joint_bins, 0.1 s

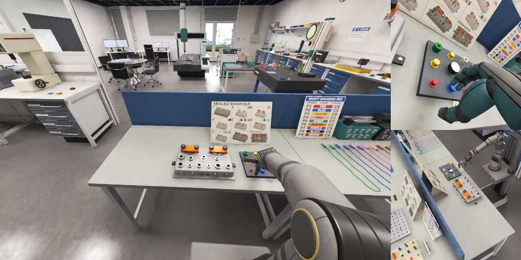R joints -21 -3 -35 126 -31 23 42, 447 -124 102, 0 0 -100, 85 -53 0, 43, tips 13 12 104, 20 67 106, 6 67 105. Torso joints 511. Base. Camera 27 162 639, 81 4 -59, 5 -100 0

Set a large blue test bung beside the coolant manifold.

128 128 128 128 129 128 127 138 128 128 128 128 128 128 128 128 128 128 124 114 128
